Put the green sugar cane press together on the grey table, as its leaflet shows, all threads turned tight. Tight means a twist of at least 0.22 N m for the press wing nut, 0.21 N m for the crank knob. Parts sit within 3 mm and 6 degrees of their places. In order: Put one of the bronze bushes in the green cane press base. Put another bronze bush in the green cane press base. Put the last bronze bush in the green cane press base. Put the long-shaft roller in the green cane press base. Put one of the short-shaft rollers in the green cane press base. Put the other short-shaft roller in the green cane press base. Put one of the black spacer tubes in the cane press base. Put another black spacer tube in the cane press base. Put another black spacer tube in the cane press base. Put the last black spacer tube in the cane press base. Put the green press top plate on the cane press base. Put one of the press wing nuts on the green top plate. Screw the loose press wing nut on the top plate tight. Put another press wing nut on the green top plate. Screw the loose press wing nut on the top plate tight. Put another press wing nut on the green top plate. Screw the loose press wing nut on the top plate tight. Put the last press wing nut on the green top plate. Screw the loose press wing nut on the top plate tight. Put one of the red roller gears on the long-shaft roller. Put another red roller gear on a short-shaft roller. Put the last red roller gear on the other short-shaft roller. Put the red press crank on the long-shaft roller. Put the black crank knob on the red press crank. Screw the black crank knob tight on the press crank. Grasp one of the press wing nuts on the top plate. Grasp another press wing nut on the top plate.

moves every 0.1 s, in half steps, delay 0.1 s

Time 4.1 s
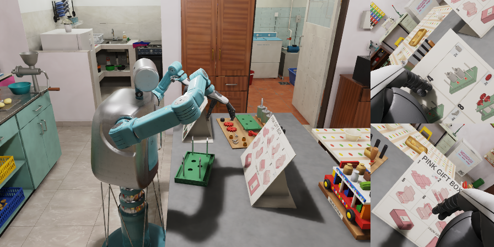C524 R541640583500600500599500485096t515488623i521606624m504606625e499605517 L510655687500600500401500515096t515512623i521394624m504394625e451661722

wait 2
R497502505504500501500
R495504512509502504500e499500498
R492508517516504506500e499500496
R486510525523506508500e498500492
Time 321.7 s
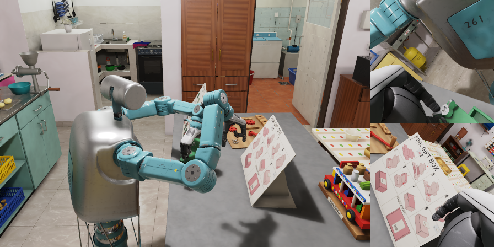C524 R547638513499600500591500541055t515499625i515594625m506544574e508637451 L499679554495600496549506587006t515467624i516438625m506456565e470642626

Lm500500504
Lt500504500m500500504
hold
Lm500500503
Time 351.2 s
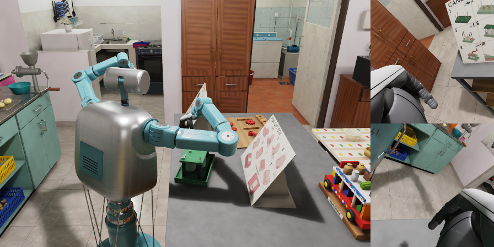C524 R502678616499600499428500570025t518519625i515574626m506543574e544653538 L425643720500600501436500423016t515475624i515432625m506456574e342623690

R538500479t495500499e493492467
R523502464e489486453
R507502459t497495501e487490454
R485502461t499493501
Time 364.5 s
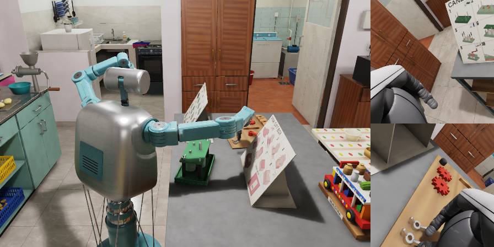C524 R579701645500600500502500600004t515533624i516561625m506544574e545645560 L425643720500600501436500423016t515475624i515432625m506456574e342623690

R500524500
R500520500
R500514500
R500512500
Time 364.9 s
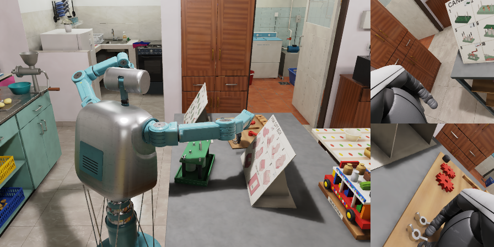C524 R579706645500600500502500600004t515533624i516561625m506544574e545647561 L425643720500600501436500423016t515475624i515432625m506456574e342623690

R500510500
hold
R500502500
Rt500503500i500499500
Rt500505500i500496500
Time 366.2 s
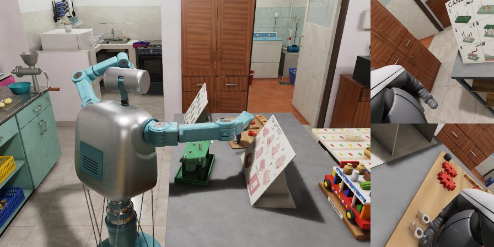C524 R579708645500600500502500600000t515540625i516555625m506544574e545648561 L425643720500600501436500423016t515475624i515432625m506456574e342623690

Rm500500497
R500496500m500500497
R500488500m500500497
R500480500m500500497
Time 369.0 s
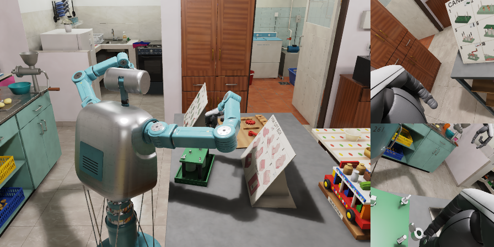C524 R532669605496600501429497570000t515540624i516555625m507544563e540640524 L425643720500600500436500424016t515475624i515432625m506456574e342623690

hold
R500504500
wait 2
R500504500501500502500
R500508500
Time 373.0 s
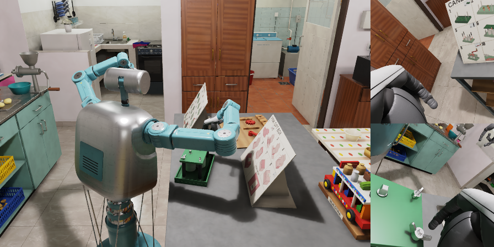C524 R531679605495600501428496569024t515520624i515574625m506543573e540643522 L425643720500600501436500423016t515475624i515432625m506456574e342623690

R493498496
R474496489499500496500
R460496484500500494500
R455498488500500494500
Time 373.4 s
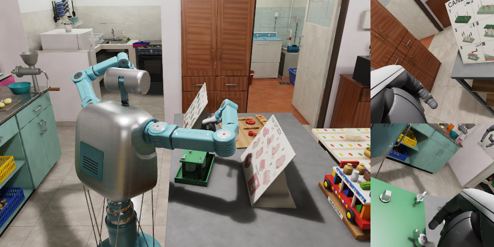C524 R528678603497600500428497569025t515519624i515574625m506543574e539643520 L425643720500600501436500423016t515475624i515432625m506456574e342623690

R456500500498500494500
R464502518
R474500534e514486527
R493500541e516482535
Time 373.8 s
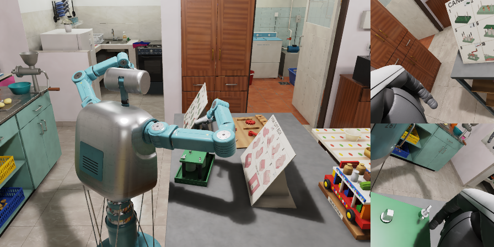C524 R520678604500600500428500569028t515516624i515574625m506543574e539643520 L425643720500600501436500423016t515475624i515432625m506456574e342623690

R511500540t500504500e513484534
R529502529t498505500
R540500516t497505500
R543500497t495503499
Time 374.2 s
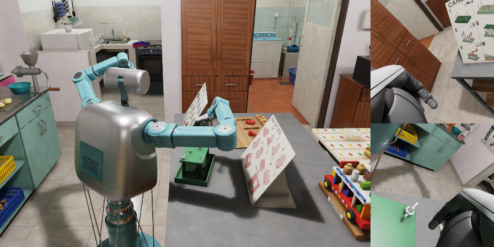C524 R522678611500600499428500570024t519520625i515574625m506543574e541640527 L425643720500600501436500423016t515475624i515432625m506456574e342623690

R537502477
R523502463t495497500
R505502457t497495501
R483502461t499494501
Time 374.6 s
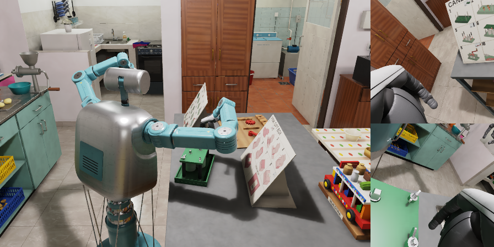C524 R528678606500600500428500570019t512524623i515574625m506543574e540641524 L425644720500600500436500423016t515475624i515432625m506456574e342623690

R468500474t501494501
R460500490t503495500
R459500509t505497500
R468500527t506500500
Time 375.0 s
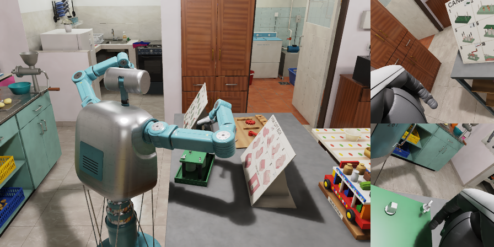C524 R522679602500600500428500569028t510515624i515574625m506543574e538643518 L425643720500600501436500423016t515475624i515432625m506456574e342623690

R484500540t506504500
R503500543t504506500
R522500535t501508500
R537500523t498507500
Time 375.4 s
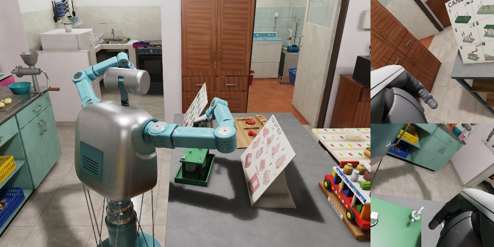C524 R520679610500600499428500569029t520515625i515574625m506543574e541641525 L425643720500600501436500423016t515475624i515432625m506456574e342623690

R543502505t495506499
R541502484t493503499
R531502469t492499500
R514502459t493495501
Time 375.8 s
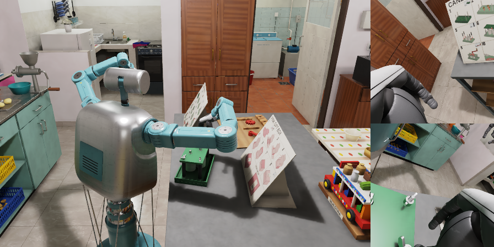C524 R527679609500600500428500570017t518527623i515574625m506543574e541642526 L425644720500600501436500423016t515475624i515432625m506456574e342623690

R495502458t495492501
R476502467t498491501
R464500481t501493501
R459500501t504495501
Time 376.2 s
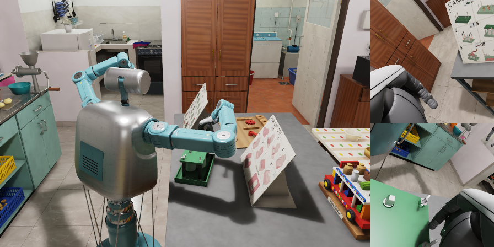C524 R525679602500600500428500569025t509519624i515574625m506543574e538644519 L425643720500600500436500424016t515475624i515432625m506456574e342623690

R464500520t506499501e506488515
R479500537t507502500e512482530 Le497494497
R495500543t506505500
R515500539t503508499
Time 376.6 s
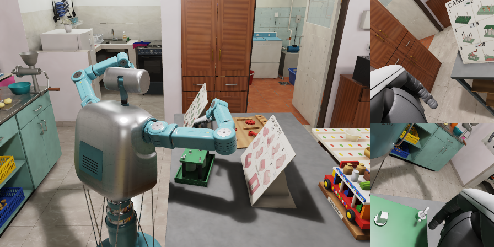C524 R519679607500600499428500569032t516512625i515574625m506543574e539642522 L425644720500600501436500423016t515475624i515432625m506456574e342622690

R531500531t499509499
R543500513t494508499
R544502494t492505499
R537502475t492501500
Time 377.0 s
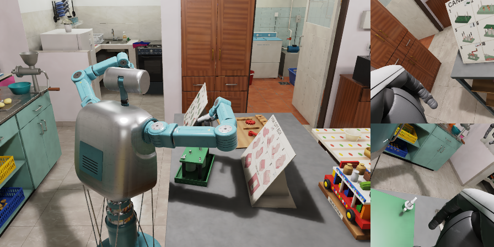C524 R525679611499600499428500570020t521524624i515574625m506543574e541641527 L425643720500600501436500423016t515475624i515432625m506456574e342622690

R523502463t491497501
R503504458t493493501
R484504463t496491501
R466502476t501491501
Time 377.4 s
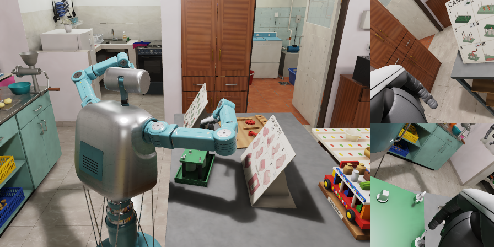C524 R527679604500600500428500570020t510524623i515574625m506543574e539643521 L425644720500600500436500423016t515475624i515432625m506456574e342622690

R459500495t504493501
R461500515t506497501
R471500531t507501501
R488500541t506504500
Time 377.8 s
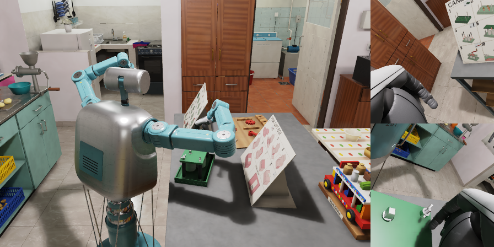C524 R520679604500600500428500569032t512512625i515574625m506543574e538643519 L425643720500600501436500423016t515475624i515432625m506456574e342622690

R507500542t504507500
R528500534t501509499e510488528 Le500502500
R541500520t496509499
R544500502t493506499
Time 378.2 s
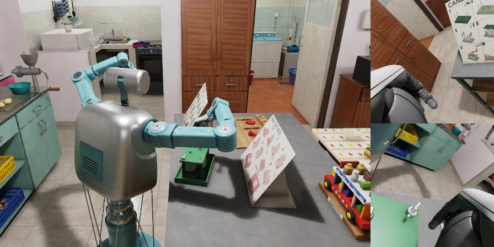C524 R522679611499600499428500570025t522519625i515574625m506543574e541641526 L425643720500600501436500424016t515475624i515432625m506456574e342623690

R539502483t492502500
R528502465t492498500
R512502459t493495501
R491504461t495492501
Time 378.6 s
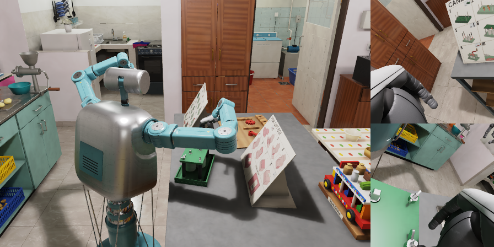C524 R528679607500600500428500570016t514527623i515574625m506543574e540642524 L425643720500600501436500423016t515475624i515432625m506456574e342623690

R473502470t499491501
R461500486t502493501
R458500505t505496501
R468500526t507499500
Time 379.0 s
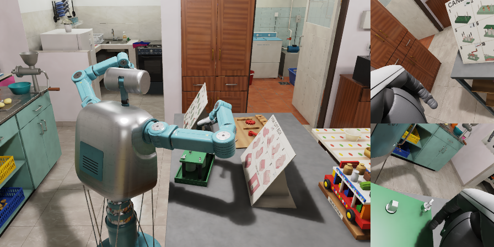C524 R522680602500600500428500569028t509516624i515574625m506543574e538644518 L425643720500600501436500424016t515475624i515432625m506456574e342623690

R479496531501492502500t506503500i500497500
R495482518501470502500t503504500i500491501
R507470504500444500500t501507500i500499500e518478551
R516470498502416499500t499512499i501498499m500500498e520472571
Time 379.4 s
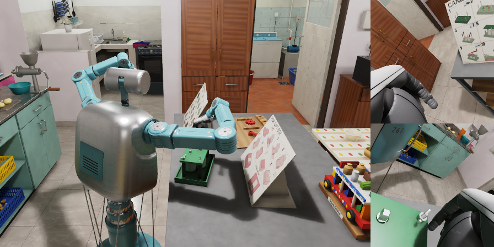C524 R519677606499600499418500558033t517509625i515570626m506543574e540642524 L425643720500600501436500424016t515475624i515432625m506456574e342623690

R522480496502396499500t499513499i501495499m500500497e520474588
R523492494500388500500t498510499i501493499m500500497e517486593
R523500492500386500500t499508499i500493499m500500497e512490588
R523502492500386500500t499500501i499501501m500500503e506492581
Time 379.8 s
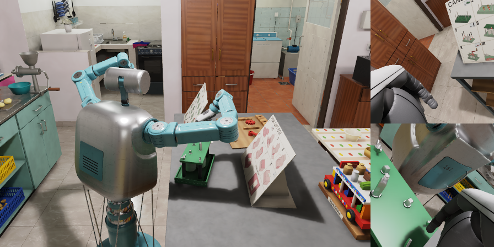C524 R523674604500600500401500486015t516524624i516565625m506543571e544637540 L425644720500600501436500423016t515475624i515432625m506456574e342623690

R521500492500390500500t499501501i499499501e498472567
R519500493500400500500t499502501e485436552 Le498496499
R517500493499410498500t500505500e477416536
R513498494499440498500t500504499i500497499e481440522 Le501508504
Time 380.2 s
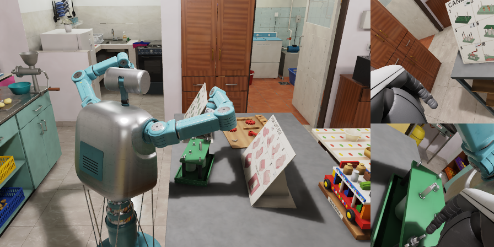C524 R527674602499600500439500421013t515526625i515564625m506543574e544630555 L425643720500600501436500424016t515475624i515432625m506456574e342623690

R508498498500474500500t500502500i500499500e490474509
R502500499t500502500i500498500
Rt500506499i501495499m500500499
Rt500501500i500501500m500500501
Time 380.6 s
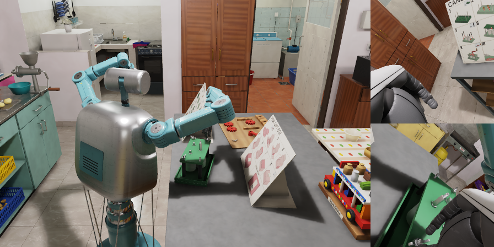C524 R529674602499600500456500410009t515529624i515563625m506543574e541622557 L425644720500600501436500423016t515475624i515432625m506456574e343624690

R500504500500502500500
R499510498500504500500m500500501
R499514498
R500514500500504500500
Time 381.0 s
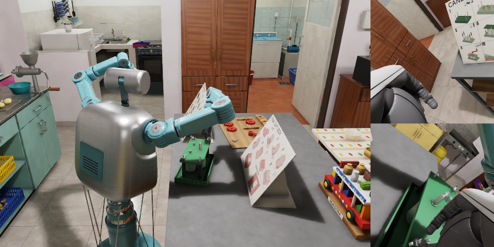C524 R528676602499600500454500411008t515530624i516563625m506543575e541623557 L425643720500600501436500423016t515475624i515432625m506456574e343624690

R500512500
R500512500500504500500
R500508500500518500500
R500502500500536500500
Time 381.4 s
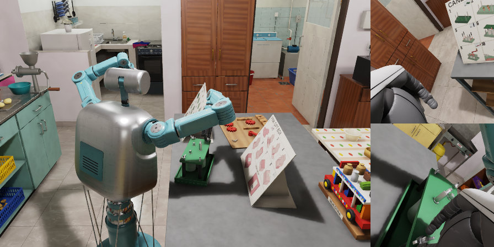C524 R528678602499600500451500413008t515530624i516563625m506543575e542624557 L425643720500600501436500423016t515475624i515432625m506456574e343624690

R500500500500548500500
R500500500500552500500e501502475
R500500500498552501500
R500500500500550500500
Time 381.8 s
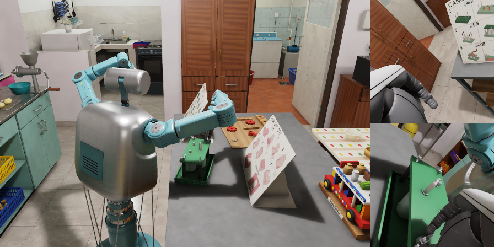C524 R528678602500600500423500436009t514529624i516564625m506543575e542625552 L425643720500600501436500424016t515475624i515432625m506456574e342624690

R500500500500550500500i499500500
R500500500500552500500t503501500e498502463
R500500500500552500500t504501500
R500500500500550500500t505501500
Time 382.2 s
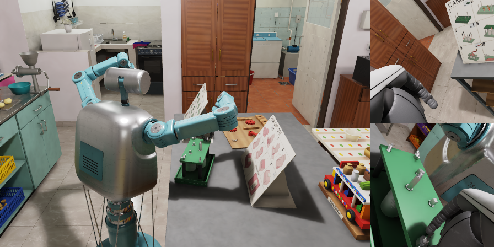C524 R528678602500600500405500469010t512529624i516564625m506543575e542627545 L425643720500600501436500424016t515475624i515432625m506456574e342624690

R500500500500550500500
R500500500500552500500t507502500
R500500500500542500500
R502500501500528500500t509503500
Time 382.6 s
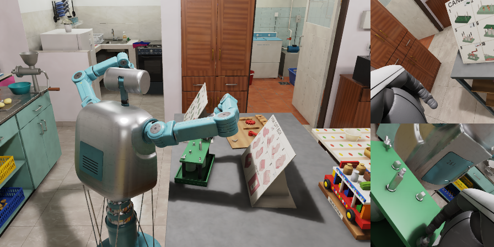C524 R528678602500600499400500505010t511528624i516564625m506543575e542629537 L425643720500600500436500424016t515475624i515432625m506456574e342623690

R502500501500520500500t510503500i498499500
R500500500502518499500t511503500i498499500
R500500500502518499500
R501500502500520500500t512503500
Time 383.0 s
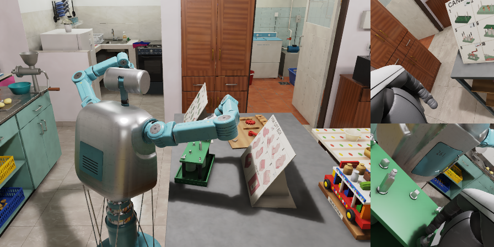C524 R528678602500600500402500519010t511529624i515564626m506543575e541631532 L425643720500600501436500423016t515475624i515432625m506456574e342623690

R502500501500520500500t513504499
R502500499500518500500t514504499
R502500499500520500500
R500500500500520500500t515504499
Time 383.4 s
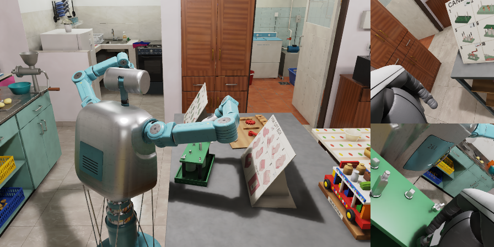C524 R528678602500600500405500532010t511529624i515564626m506543575e541633529 L425643720500600501436500423016t515475624i515432625m506456574e342623690

R500500500500520500500
R500500500500494500500t516505499i498498499
Rt517505499
Rt517505499
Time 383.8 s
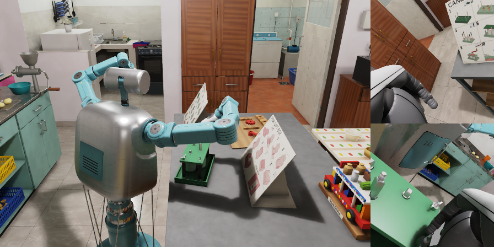C524 R528678602500600500406500533010t513529624i515564626m506543575e540633528 L425643720500600501436500423016t515475624i515432625m506456574e342623690

Rt516506498
hold
R501500498500488500500t517502498i498503499
R501500498500462500500t517501498i498504499
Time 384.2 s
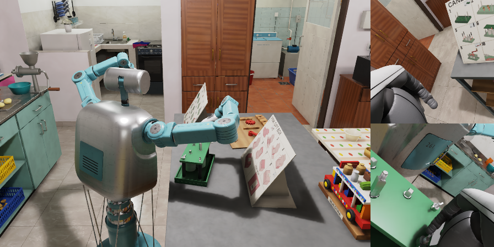C524 R528678602500600500405500531010t514529624i515564625m506543575e541633529 L425643720500600501436500423016t515475624i515432625m506456574e342623690

R499490498498458501500t516500499i498504500
R499472498498478501500t514499499i498504500
R508466506500506500500t508501499i498503500e497484505
R528476527500532500500t494499501i500501500e498486507
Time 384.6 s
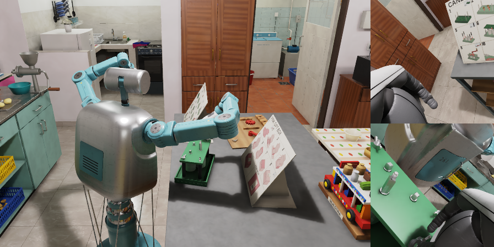C524 R529675602499600499401500511013t529528623i514569625m506543575e542631535 L425643720500600501436500424016t515475624i515432625m506456574e342623690

R549496549500550500500t488498501i500499500e501494512
R564522565500562500500t487498501i501499500e505506517
R572538572499568498500t492503500i501496500e508516523
R576542572499568498500e509512531
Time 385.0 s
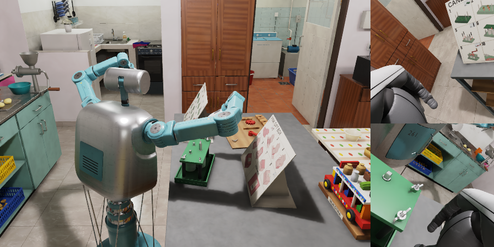C524 R540676613499600499412500548015t518526624i515569625m506543575e542629538 L425644720500600501436500423016t515475624i515432625m506456574e342624690

R574542573501562498500i500496500
R574542573501556498500t499503500i500496500
R575542575501550498500t500499500i500499500
R575544575501546498500t500504499i501496499m500500498
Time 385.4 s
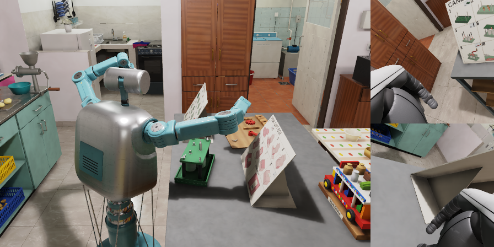C524 R556685629499600499442500581009t516530624i515564625m506543575e544632546 L425643720500600501436500423016t515475624i515432625m506456574e342623690

R574544573501546498500t500499500i499500500m500500499
R572542572502546499500t500502500i500497500
R564538565501542498500t500505499i500494499m500500498
R553532556501534498500t500500501i500499501m500500501
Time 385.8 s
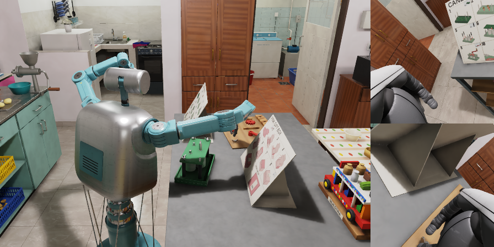C524 R572694644499600499472500596007t516531624i515562625m506543574e544636561 L425643720500600501436500423016t515475624i515432625m506456574e342623690

R540522541501524498500t499500500i500499500m500500501
R526516528499516498500t500503499i501497499m500500499
R515508517499510498500t500499500i500502500m500500501
R506504507
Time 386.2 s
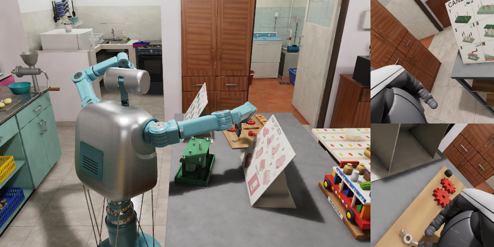C524 R579698652500600499488501599002t515534623i516558624m506543573e542641573 L425643720500600501436500423016t515475624i515432625m506456574e342623690

Ri499504501
hold
hold
R496516501502498499500
R493532504
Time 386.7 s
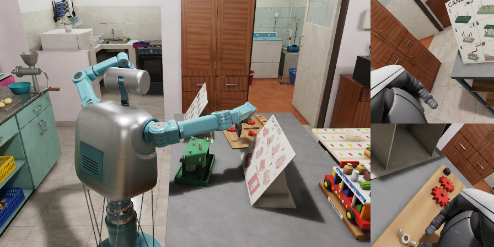C524 R580698653500600499489501599006t515531624i515562625m506543575e542641574 L425643720500600501436500423016t515475624i515432625m506456574e342623690

R497538503
R498534501
R500526500
R500516500
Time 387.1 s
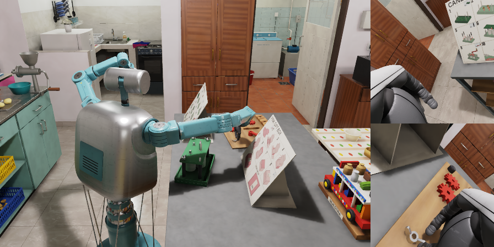C524 R579705653500600500488500599006t515531624i515562625m506543575e542645574 L425643720500600501436500423016t515475624i515432625m506456574e342623690

R500508500
R500504500
R500502500
hold
